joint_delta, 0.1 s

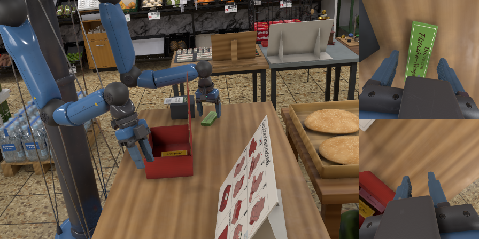R joints -8 10 105 -2 -96 5, 557 -159 949, 34 1 -94, 4 -100 0, 34. L joints 33 0 99 -9 -96 71, 368 444 835, -4 15 -99, 96 26 0, 76. Torso joints 743. Base. Camera 1337 -855 1538, -61 68 -41, 77 63 -10

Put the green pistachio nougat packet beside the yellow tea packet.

L501500471501531502480 B500500500
